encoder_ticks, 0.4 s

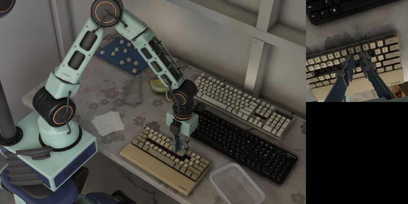R joints 13 34 -47 118 36 44 -83, 289 -329 48, 0 0 -100, 0 -100 0, 20. Torso joints 252. Base. Camera -599 -873 1332, 56 42 -71, 60 -80 0
2193,2433,1508,3393,2461,2547,1105,20,252,0,0,2048

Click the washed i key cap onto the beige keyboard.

2188,2428,1503,3390,2454,2553,1112,0,252,0,0,2048
